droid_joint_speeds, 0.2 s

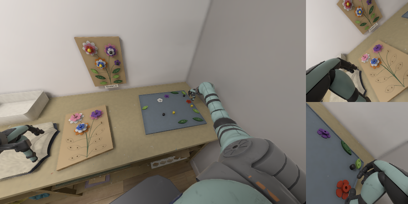R joints 23 48 21 57 61 -70 8, 490 -646 48, 0 0 -100, 94 -35 0, 17, tips 14 19 90, 14 60 92, 5 37 62. L joints 42 47 -16 136 105 -149 116, 419 205 253, 0 0 -100, -100 0 0, 81, tips 13 10 103, 18 -89 104, 3 -90 105. Torso joints 276. Base. Head -30 40. Camera 114 -44 607, 60 -38 -70, -50 -87 5

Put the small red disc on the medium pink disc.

[0.02, -0.05, -0.03, -0.14, -0.05, 0.16, -0.12, 0.79, 0.000, 0.000, 0.000, 0.000, 0.000, 0.000, 0.000, 0.000, 0.000, 0.00, 0.00, 0.00, 0.00, 0.00, 0.00, 0.00, 0.00, 0.000, 0.000, 0.000, 0.000, 0.000, 0.000, 0.000, 0.000, 0.000, 0.000, 0.000, 0.000, 0.00, 0.00, 0.00]
